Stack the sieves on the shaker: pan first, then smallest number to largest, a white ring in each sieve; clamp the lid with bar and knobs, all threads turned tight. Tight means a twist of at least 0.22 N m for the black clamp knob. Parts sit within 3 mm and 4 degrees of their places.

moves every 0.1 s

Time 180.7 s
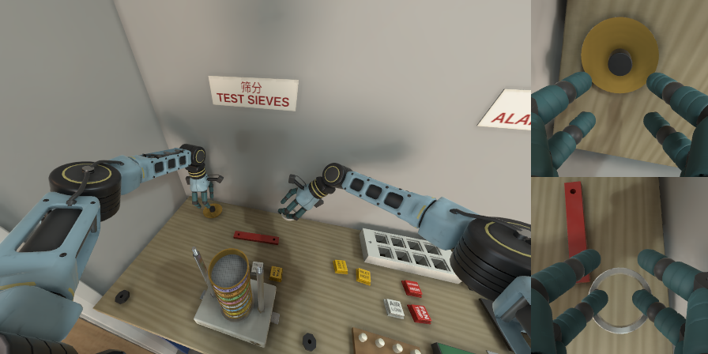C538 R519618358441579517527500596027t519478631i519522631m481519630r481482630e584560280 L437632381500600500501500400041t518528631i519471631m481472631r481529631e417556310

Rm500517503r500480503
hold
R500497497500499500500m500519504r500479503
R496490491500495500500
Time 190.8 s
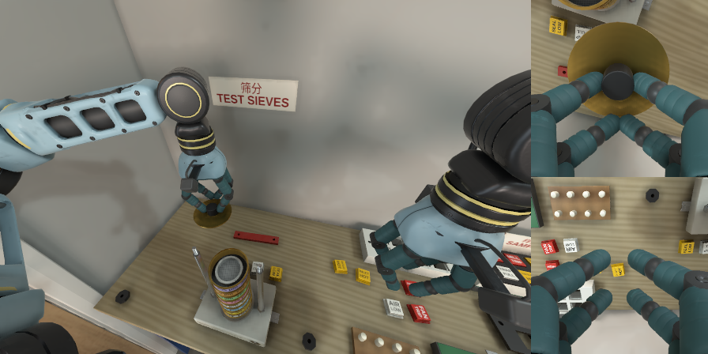C538 R549566280500600500403500525012t519486631i519514631m481514631r481486631e615534248 L471570318500600500400500500018t518516631i519482632m481494627r481507627e400530293

L526494451499523500500e511487502
L525503452499520499500e512489503
L522512456499517499500e511492504
L516522467499511499500
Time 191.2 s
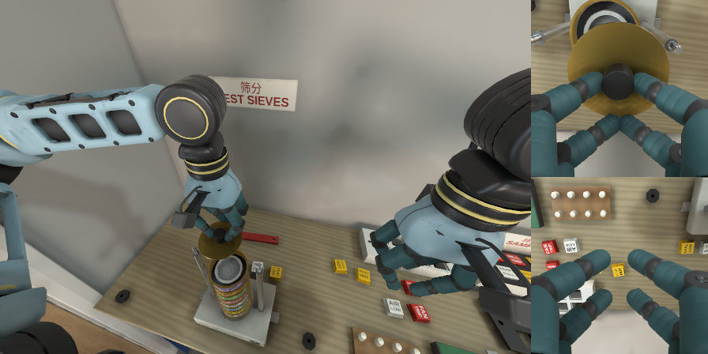C538 R549566280500600500403500525012t519486631i519514631m481514631r481486631e615534249 L480572302500600501403500523018t518516631i519482632m481494627r481507627e404526295

L511529478
R500500499 L506530489
L502526494
L500516497
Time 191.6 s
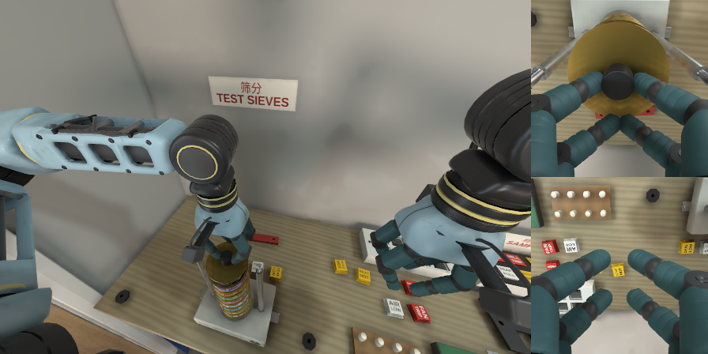C538 R549566280500600500403500525012t519486631i519514631m481514631r481486631e615534248 L482582298500600500403500526018t518516631i519482632m481494627r481507627e406528297

hold
L500501499
hold
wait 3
L499500499
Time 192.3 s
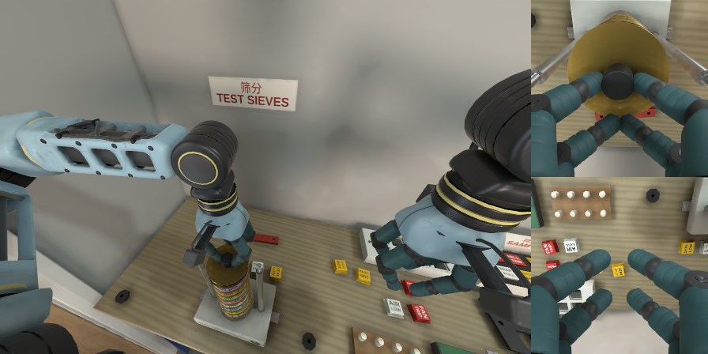C538 R549566280500600500403500525012t519486631i519514631m481514631r481486631e615534249 L482583298500600500403500526018t518516631i519482632m481494627r481507627e405529297

L499500500
hold
hold
hold
L499501498
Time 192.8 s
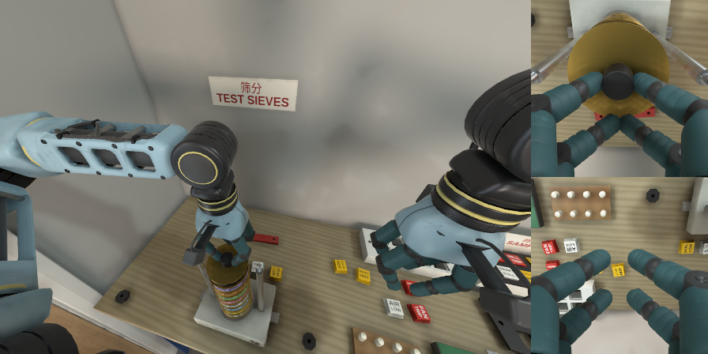C538 R549566280500600500403500525012t519486631i519514631m481514631r481486631e615534249 L482583298500600500403500526018t518516631i519482632m481494627r481507627e405529297

L498503498
L498506498
L499508499
L500508499
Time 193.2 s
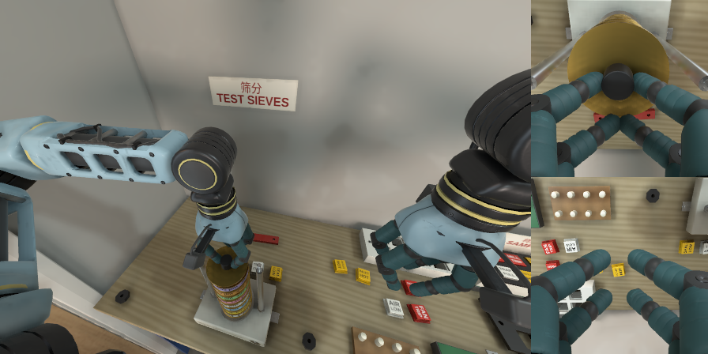C538 R549566280500600500403500525012t519486631i519514631m481514631r481486631e615534249 L481585298500600500403500526018t518516631i519482632m481494627r481507627e405530297

L500506499t500489497i500520492
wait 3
Lt500495498i500510497m500502499r500497499
Lt500500499i500501500m500501500r500501500
Lt500502500i500498500m500498500r500502500
Lt500504500i500496500m500496500r500504500
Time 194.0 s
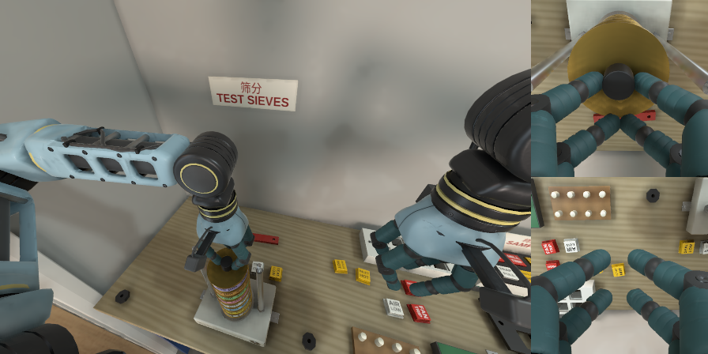C538 R549566280500600500403500525012t519486631i519514631m481514631r481486631e615534249 L481587298500600500403500526021t518518631i519480632m481494628r481508628e405531298

Lt500510499i500490499m500486501r500512501
Lt500511499i500489499m500483502r500515502
Lt500507500i500495500m500485503r500514503
Lt500502500i500499500m500490502r500510502
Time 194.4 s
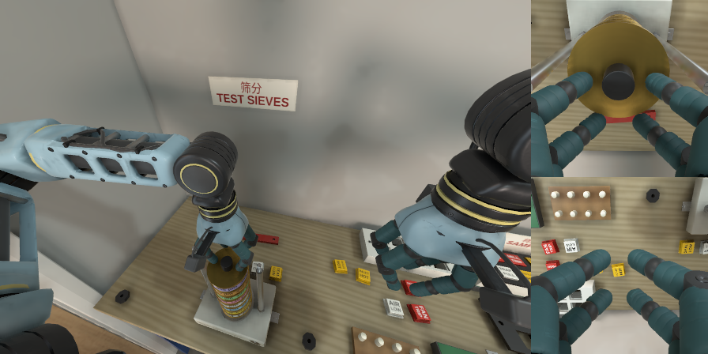C538 R549566280500600500403500525012t519486631i519514631m481514631r481486631e615534249 L481587298500600500403500526041t518528631i519471631m481479630r481521629e405531298

hold
Lm500497501
L500495499
L500486499e501493497
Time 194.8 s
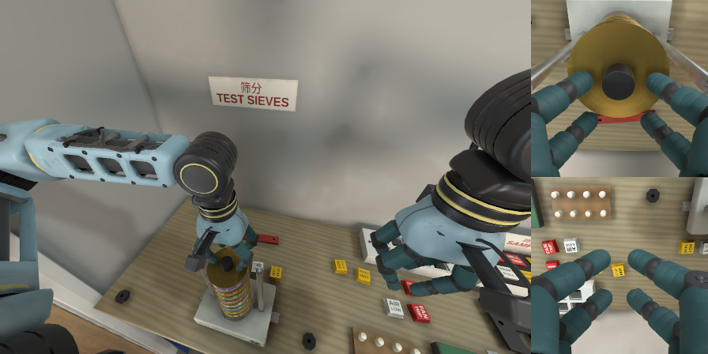C538 R549566280500600500403500525012t519486631i519514631m481514631r481486631e615534249 L481586298500600500403500526040t518528631i519472631m481474631r481526631e405530298

L499476499m500499500r500501501e502490495
L499468498e501488494
L500467498e502489495
L500469498
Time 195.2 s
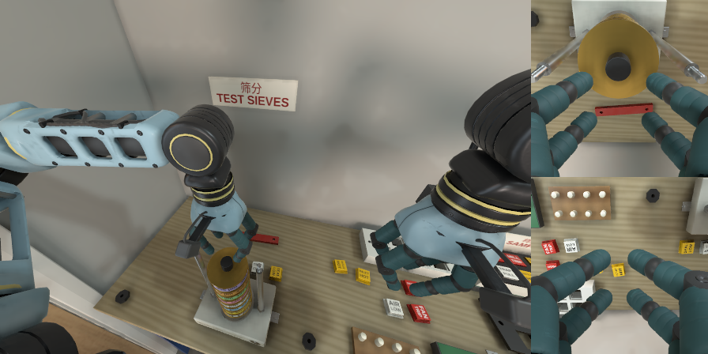C538 R549566280500600500403500525012t519486631i519514631m481514631r481486631e615534249 L481576298500600500403500526040t518528631i519472631m481473631r481527631e405527296

L500477499
hold
hold
L500499499
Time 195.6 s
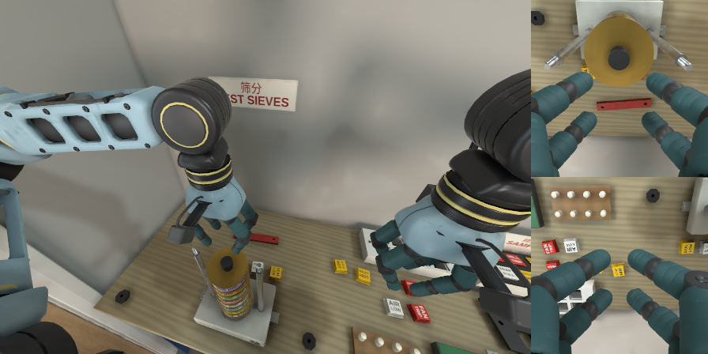C538 R549566280500600500403500525012t519486631i519514631m481514631r481486631e615534249 L481571298500600500403500526040t518528631i519472631m481473631r481527631e405525295

hold
hold
B500498505
B499491518
B498482536
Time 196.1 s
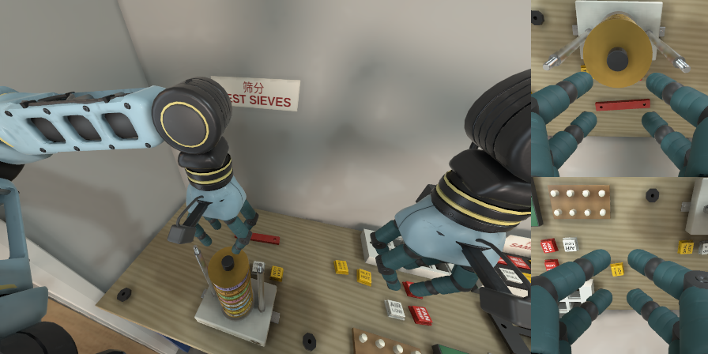C538 R550566280500600500403500525012t519486631i519514631m481514631r481486631e616534248 L481571298500600500403501526040t518528631i519472631m481473631r481527631e406525295

B497474551
B497470559
B498470561
B498473555
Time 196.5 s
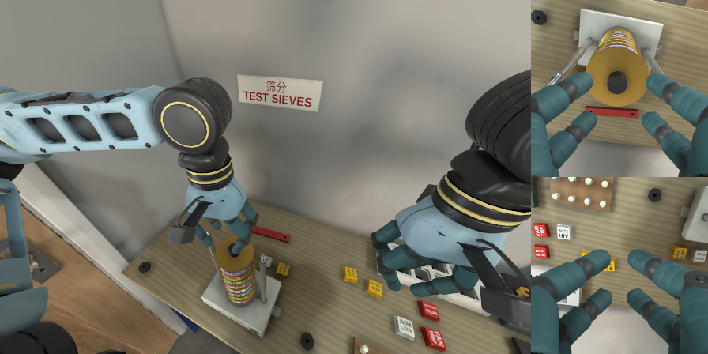C538 R549566280500600500403500525012t519486631i519514631m481514631r481486631e615534249 L481570298500600500403500526040t518528631i519472631m481473631r481527631e405525296

B498479543
B499488525
hold
hold
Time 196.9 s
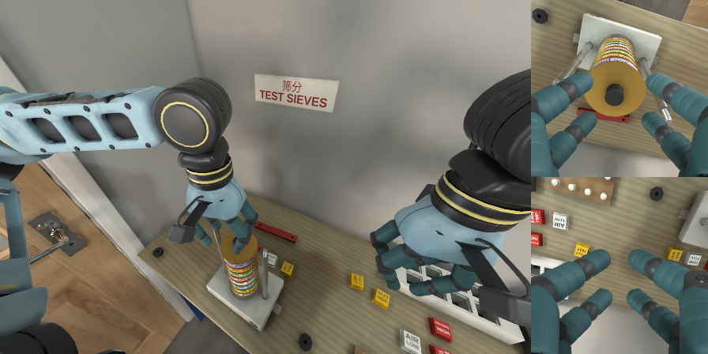C538 R549566280500600500403500525012t519486631i519514631m481514631r481486631e614534249 L481571298500600500403500526040t518528631i519472631m481473631r481527631e405525295

hold
hold
hold
hold
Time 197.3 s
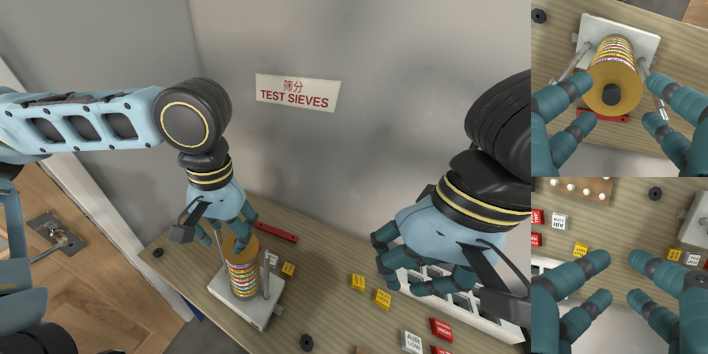C538 R549566280500600500403500525012t519486631i519514631m481514631r481486631e615534249 L481571298500600500403500526040t518528631i519472631m481473631r481527631e406525295

hold
hold
hold
Re500492494
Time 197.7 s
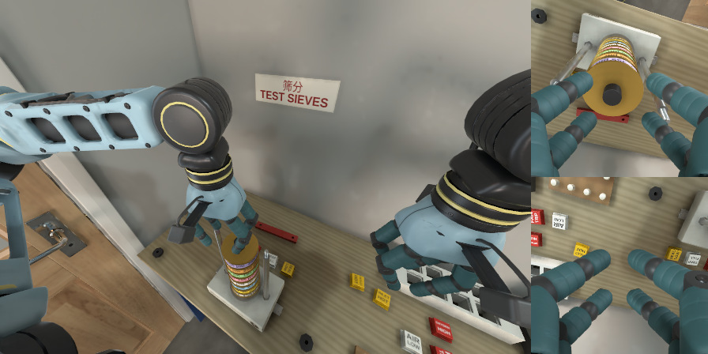C538 R549566280500600500403500525012t519486631i519514631m481514631r481486631e615534249 L481571298500600500403500526040t518528631i519472631m481473631r481527631e406525295

Re499482487
Re498475482
Re497474481
Re495474481
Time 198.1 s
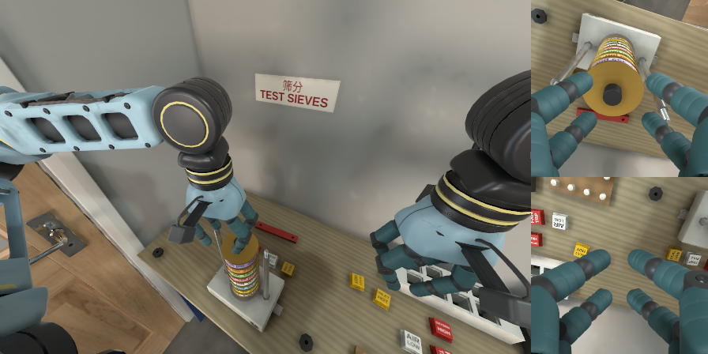C538 R549566280500600500403500525012t519486631i519514631m481514631r481486631e615527243 L481571298500600500403500526040t518528631i519472631m481473631r481527631e405525295

Re495478483
hold
hold
hold
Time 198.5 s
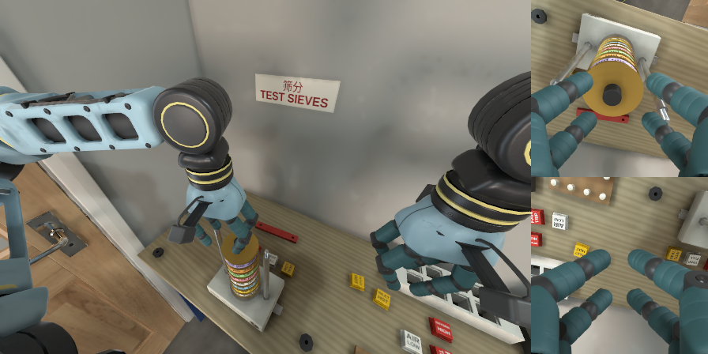C538 R550566280500600500403500525012t519486631i519514631m481514631r481486631e613521239 L481571298500600500403500526040t518528631i519472631m481473631r481527631e406525295

hold
R488500496500496500500t500489500i500511500m500511500r500489500 L506496509500497500500t500498500i500504499m500503499r500496499
R475502493500491500500 L513492521500493500500t500495499i500509498m500509498r500491498
R463506490500485500500e481486519 L521493535500488500500t500499500i500501500m500501500r500500499
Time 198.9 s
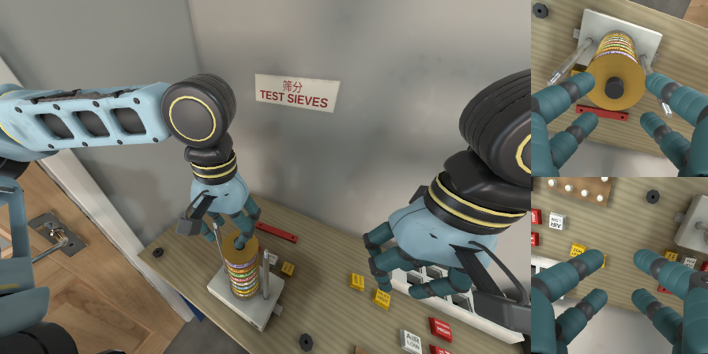C538 R546566279500600500402500521027t519478631i519521631m481520631r481479631e611520241 L483569301500600499403500522035t518526631i519475631m481475630r481524631e408524296

R459512490500482500500e477486523 L527496544501485500500r500502500
R459519490500480500500e477490526 L531499550501482500500m500496501
R463526490500479501500e478496527 L533499552501480500500
R470533491500478501500e482502526 L534500553501479500500
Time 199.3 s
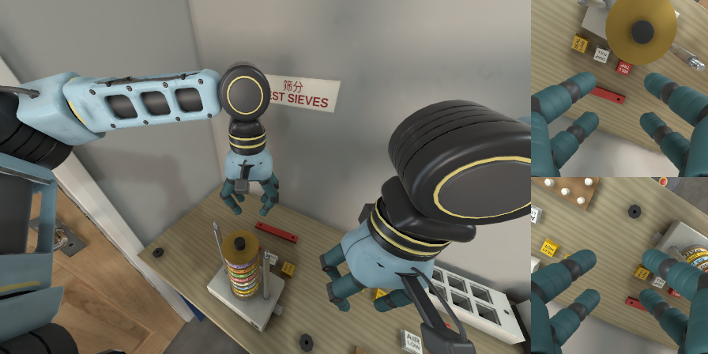C538 R532572276501600500400501498034t519475631i519525631m481525631r481475631e603516250 L494568318500600499400500502036t518526631i519474631m481474631r481526631e420522302

R477538493500478501500e486507525 L534501554502478499500
R485541495500478501500e491512523 L533503553502477499500
R491542496500478501500e495516521 L532507552502477499500
R496543498500478501500e498518518 L530517548502477500500
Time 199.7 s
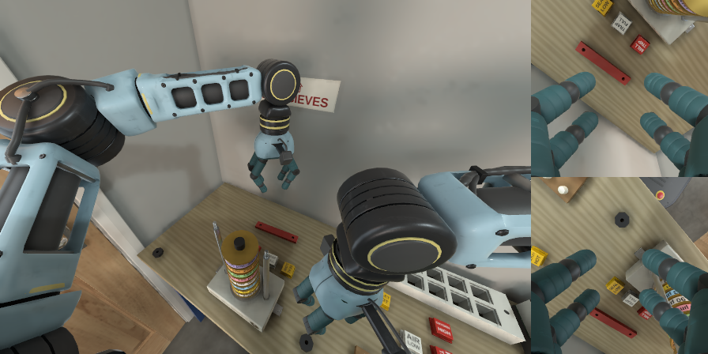C538 R525587274501600500404501471034t519475631i519525631m481525631r481475631e598519258 L506569338500600499403500474036t518526631i519474631m481474631r481526631e436522306

R498543498500478501500e498519517 L527528543502478500500
R500543498500478501500e498520516 L521541532502477500500
R500543498500478501500e497520516 L514550523502477499500
R499543498501478500500 L508557512502477499500
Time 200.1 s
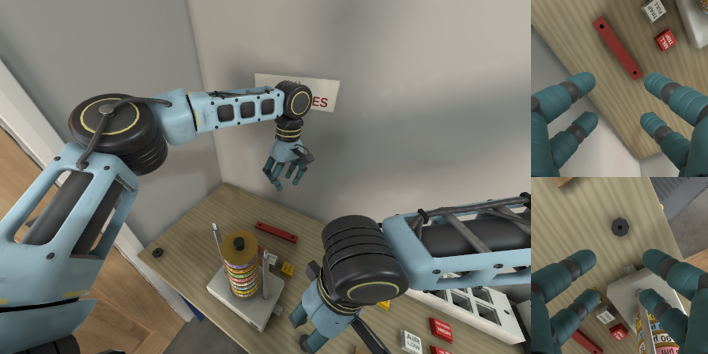C538 R525603274500600499416500446034t519475631i519525631m481525631r481475631e597525264 L514582351499600499414499448036t518526631i519474631m481474631r481526631e449529310

R499544498501478500500 L503561505501478499500
R499545499501479500500 L500564500501478500500e503522507
R500546499500480500500 L499564499501478500500
R500544499500481500500 L500564499501479500500
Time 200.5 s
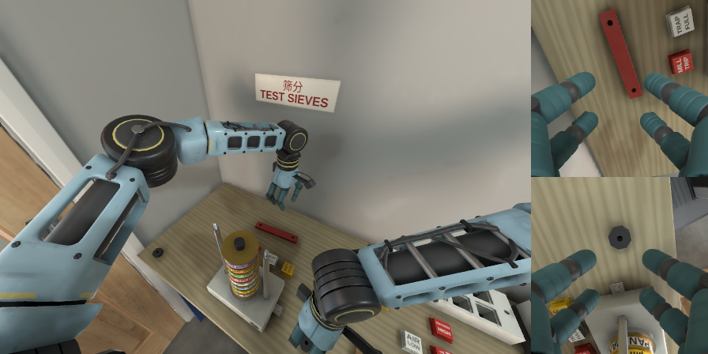C538 R525619274500600500433500426034t519475631i519525631m481525631r481475631e594534271 L515605352499600500432500427036t518526631i519474631m481474631r481526631e451537312

R500540498500483501500 L500562499501480499500
R499535499501486501500e492516510 L499557499500482499500e508526505
R500529499501489500500 L499551498500485499500
R500518499501493500500 L499542498500488500500
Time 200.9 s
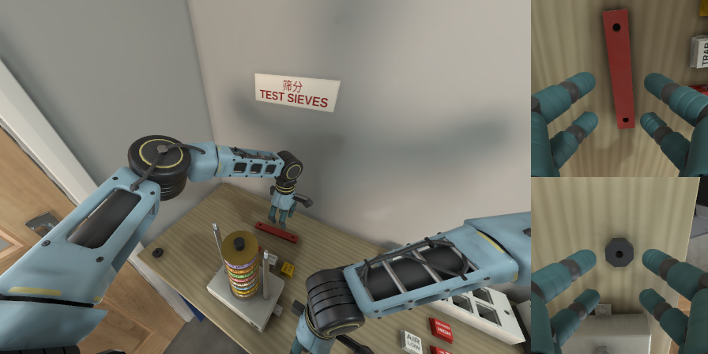C538 R525633274500600500448500414034t519475631i519525631m481525631r481475631e591540275 L515626352500600500450500413036t518526631i519474631m481474631r481526631e453546314

L500533498501491500500
L500519499
L500508499
hold
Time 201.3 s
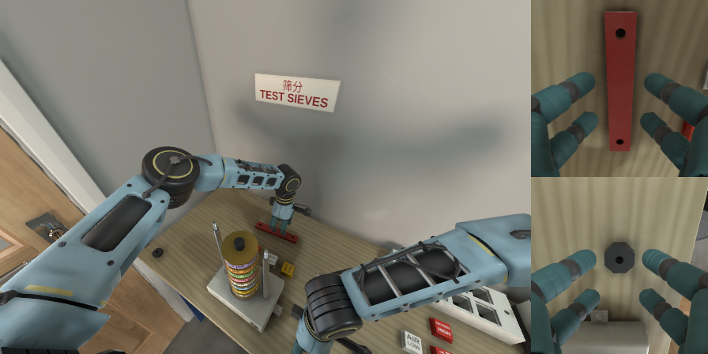C538 R525635273500600500451500413034t519475631i519525631m481525631r481475631e591541275 L515635352500600500457500410036t518526631i519474631m481474631r481526631e454551314

hold
hold
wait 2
L499509498500499500500
L499519498
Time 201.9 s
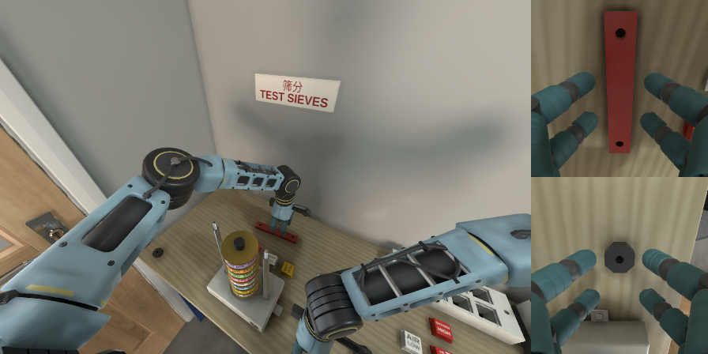C538 R525635274500600500451500413034t519475631i519525631m481525631r481475631e591541275 L515637352500600500458500409036t518526631i519474631m481474631r481526631e454551315

L499524498
L500522499
L500517499
L499514499e506508499
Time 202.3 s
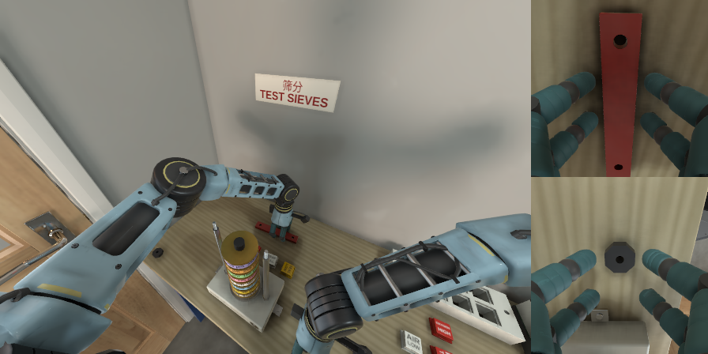C538 R525635274500600500451500413034t519475631i519525631m481525631r481475631e591541275 L515645352500600500458500409036t518526631i519474631m481474631r481526631e456556314

L499508499
hold
hold
L500500499t500494500i500505500m500506500r500495500
Lt500490500i500510500m500510500r500490500
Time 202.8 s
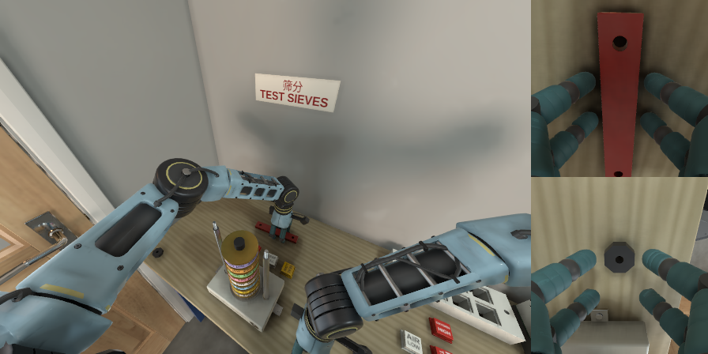C538 R525635274500600500451500413034t519475631i519525631m481525631r481475631e591541275 L515646352500600500458500409035t518525631i519474631m481475631r481525631e457557314

Lt500496499i500507499m500506499r500494499
Lt500493498i500513496m500512496r500488497
L499498499t500491497i500516494m500516494r500485495
L499486499t500491497m500515495
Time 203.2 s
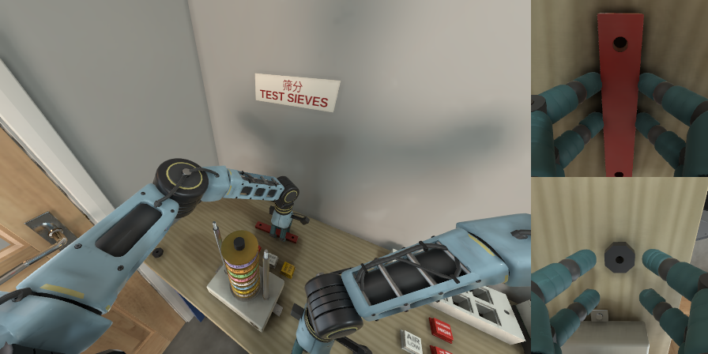C538 R525635274500600500451500413034t519475631i519525631m481525631r481475631e591541275 L515646352500600500458500409023t518520630i519480630m481480630r481520631e457557314

L499471499i500513495r500486495
L499455498
L499445496e489469499
L496439491500501500500e486464498
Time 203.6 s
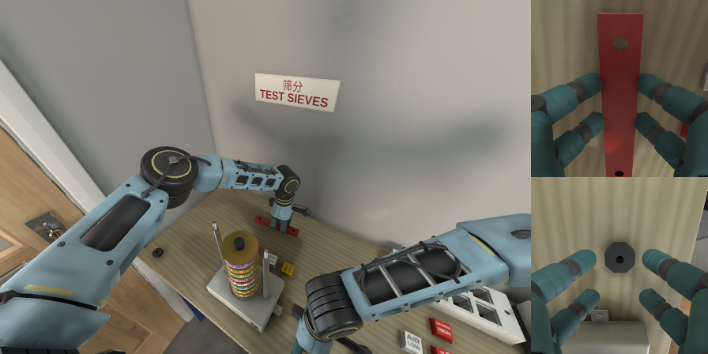C538 R525635273500600500451500413034t519475631i519525631m481525631r481475631e591541275 L514633352500600501458501409023t518520630i519480630m481481630r481520631e453549314

L493437486499502500500e482463496
L490438479499502500500e477464494
L487440474499502500500e474465491
L486441470500502500500e473467489
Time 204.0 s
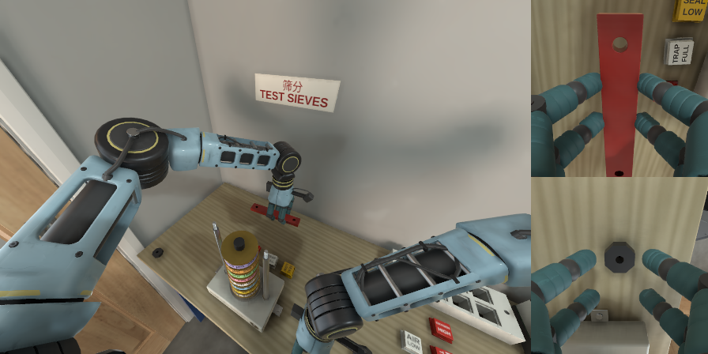C538 R525635273500600500451500413034t519475631i519525631m481525631r481475631e591541275 L511611346501600501456501410023t518520630i519480630m481481630r481520631e445535312

L485441469e474469487
L485441469499502501500e476471486
L484442469499502501500e477474485
L484444467499503501500e477476484
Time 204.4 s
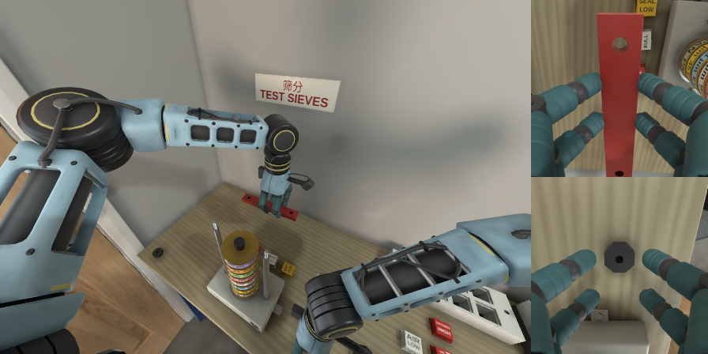C538 R525635274500600500451500413034t519475631i519525631m481525631r481475631e591541275 L506590335501600501454501411023t518520630i519480630m481481630r481520631e435524307

L482447464e477478483
L480452459499502500500e475481481
L478459455499502500500e473484481
L477471453e473489482
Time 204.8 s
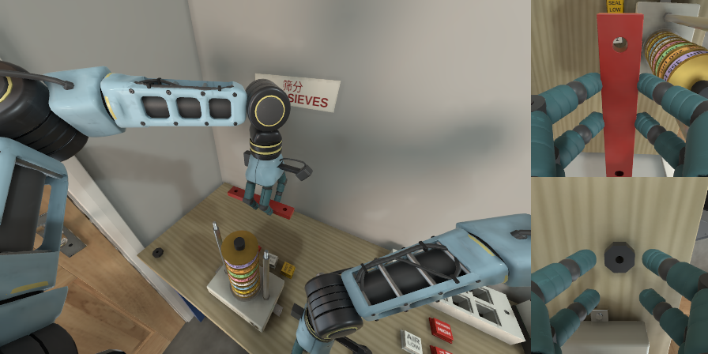C538 R525635274500600500451500413034t519475631i519525631m481525631r481475631e591541275 L499573321501600501451501413023t518520630i519480630m481481630r481520631e425517300

L478481453499502501500e475493484
L480493457e478498487
R500500499 L483501463e481500490
L487509473
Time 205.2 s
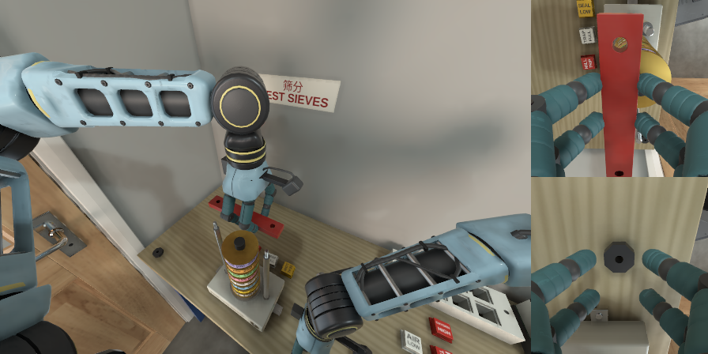C538 R525635274500600500451500413034t519475631i519525631m481525631r481475631e591541276 L492569307501600501450501413023t518520630i519480630m481481630r481520631e416515295

L492513482
L496510490
L498505495
hold
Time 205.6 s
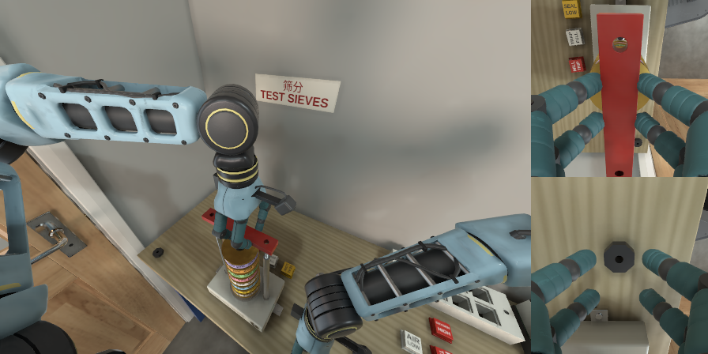C538 R525635274500600500451500413034t519475631i519525631m481525631r481475631e591542276 L490573302501600500450500413023t518520630i519480630m481481630r481520631e414517294

hold
hold
L501504499501501501500
L502509499501501502500
L502509498501501502500
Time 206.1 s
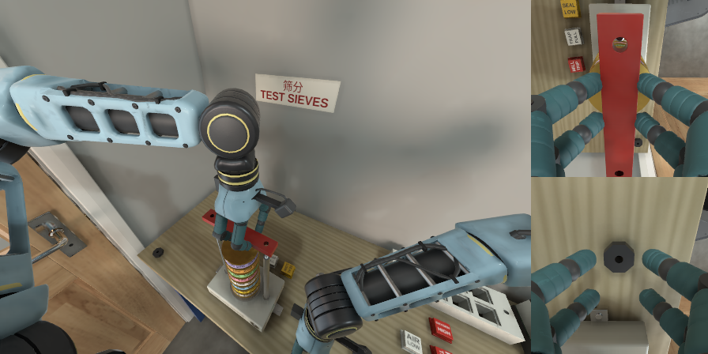C538 R525635274500600500451500413034t519475631i519525631m481525631r481475631e591542276 L490575302500600501449500414023t518520630i519480630m481481630r481520631e414517295

hold
hold
hold
R500509499 L499502499i500513496m500514495r500485494
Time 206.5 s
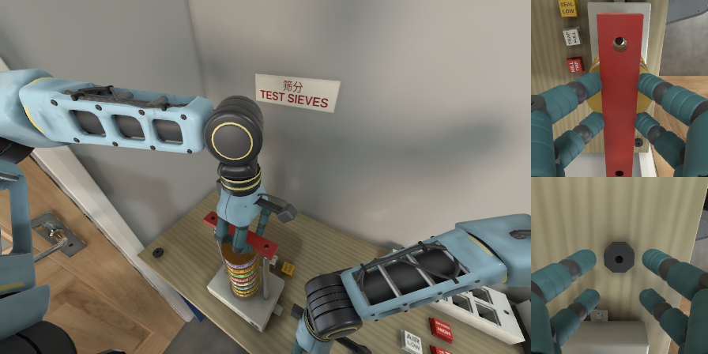C538 R525635274500600500451500413034t519475631i519525631m481525631r481475631e591542276 L490576302499600501449500414023t518520630i519480630m481481630r481520631e415517295

R500519499 L500505499
R500524499 L500507500
R500522499 L500508500
R500518499 L500512499
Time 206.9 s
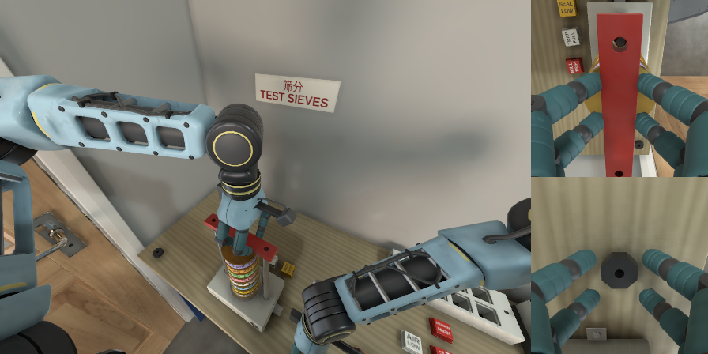C538 R525643274500600500451500413034t519475631i519525631m481525631r481475631e589546277 L490579302499600501449500414023t518519630i519480630m481481631r481519630e415517296

R500514499 L500515498
R500509498 L500511498
L500505498
L500500499501499500500
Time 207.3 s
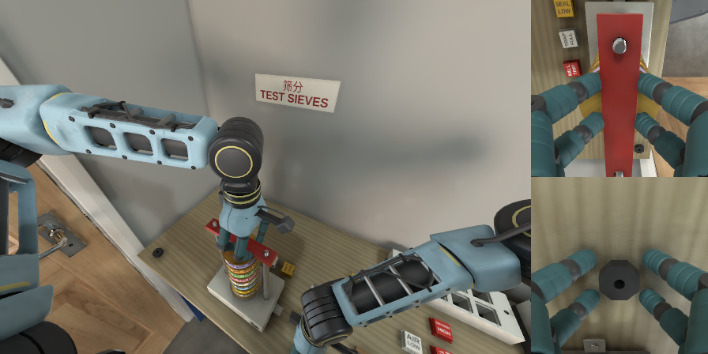C538 R525646274500600500451500413034t519475631i519525631m481525631r481475631e588549278 L490583302499600501449500414023t518519630i519480630m481480631r481519630e415519297

hold
hold
Rt500506500i500494500m500495500r500506500 L500500499t500495498i500510497m500511496r500489496
Rt500512500i500488500m500489500r500512500 Lt500498499i500503499m500504499r500496499
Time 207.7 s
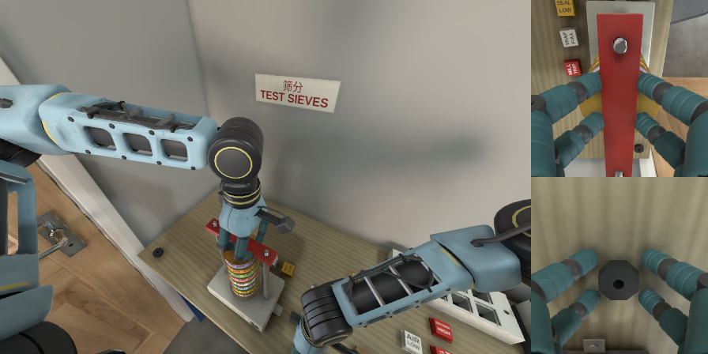C538 R525646274500600500451500413029t519478631i519523631m481523631r481477631e588549278 L490583302499600501450501414023t518520630i519480630m481480631r481520630e415519297

Rt500502500i500497500m500497500r500503500 Lt500501500i500499500m500499500r500501500
Rt500504499i500493498m500492498r500508498 Lt500503500i500497500m500497500r500503500
Rt500504500i500496500m500495500r500504500 Lt500505500i500495500m500495500r500505500
Rt500505499i500495499m500495499r500506499 Lt500507501i500493500m500492500r500507500
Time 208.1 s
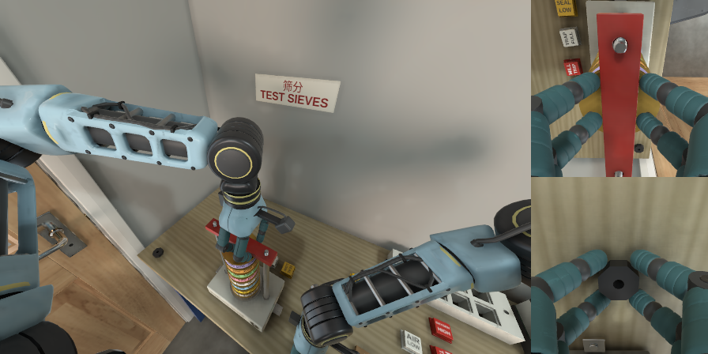C538 R525646274500600500451500413015t519484631i519515630m481515630r481485631e588549278 L490583302499600501450501414031t518524630i519476630m481477631r481523631e415519297

Rt500503501i500498501m500498501r500502501 Lm500494500
Rt500501499i500498499m500498499r500503499
R500497500t500503499i500495498m500495498r500505498 L501498498
R501485501m500495498 L501489498e501495496
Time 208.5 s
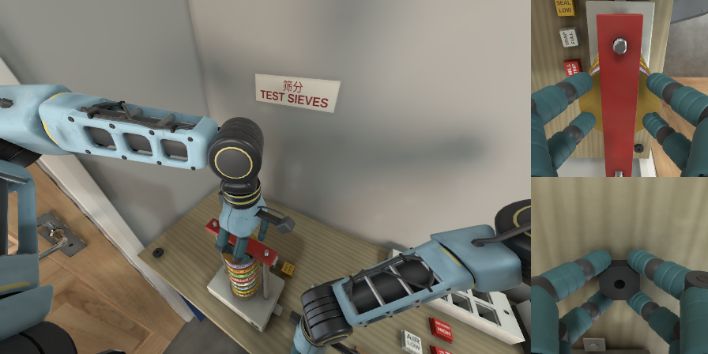C538 R525646274500600500451500413011t519486630i519513630m481513630r481487630e588549278 L490583302499600501450501414040t518528631i519472631m481472631r481528631e415519297

R502470503t500504499i500495499m500495499r500506498 L500480499e500493494
R505456507r500505499 L500474499e499492493
R507448510 L500474498
R509445514t500502499i500495498 L500482498
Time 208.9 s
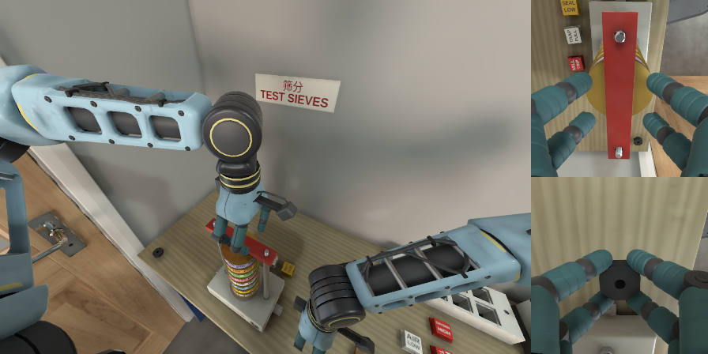C538 R527630277500600500450500413010t519487630i519513631m481513630r481488631e593540274 L490574302499600502450501414040t518528631i519472631m481472631r481528631e415516295

R509449514
R507465510m500495498
hold
R501495501
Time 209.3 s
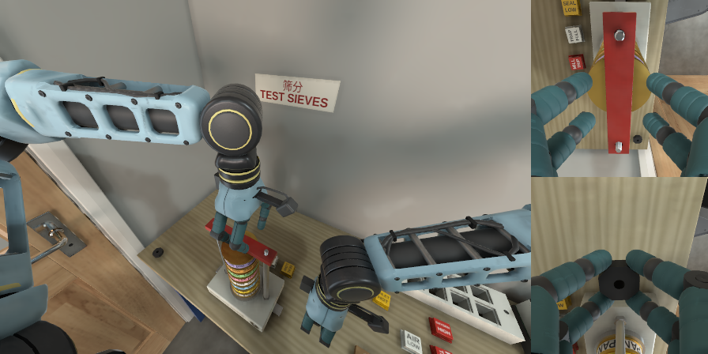C538 R529619280500600500451500413010t519487630i519513630m481512630r481488631e598534268 L490573302499600501450501414040t518528631i519472631m481472631r481528631e415515294

hold
hold
R497486500500498500500e498492498 L491492502500503500500t500497500i500503500m500503500r500497500
R495472502500495500500e498486495 L480485507500507500500i500504500m500505500r500496500
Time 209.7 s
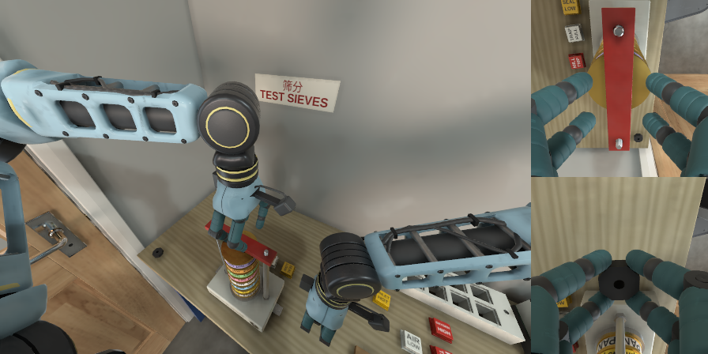C538 R528616280500600500452500412010t519487630i519513630m481512630r481488631e598533268 L488572303499600501448500415038t518527631i519473631m481473631r481527631e414516294

R492457504500491499500e498482493 L464485512500512500500i500503500m500503500r500497500
R490449504500489499500e497482492 L452491515500516500500t500497500i500504500m500504500r500496500
R489442505500487500500e497482491 L445497518500519500500t500499500i500499500m500499500r500501500
R488439505499485500500e495482492 L442500520500521500500i500500501m500499500r500500501
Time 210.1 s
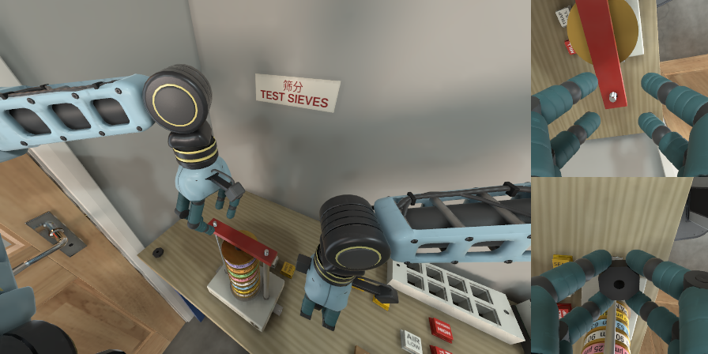C538 R525597282500600500464500407010t519487630i519513630m481512630r481488631e597526265 L472568309500600501432501427032t518524631i519475631m481476631r481524631e401523289

R487438506499484500500e491483495 L443504520500522501500t500501500m500499500
R484439508499483500500e485483500 L445509519500523501500
R477443512500484500500e477484506 L448515517500523501500
R470450516500485500500e468486511 L450521516500523501500
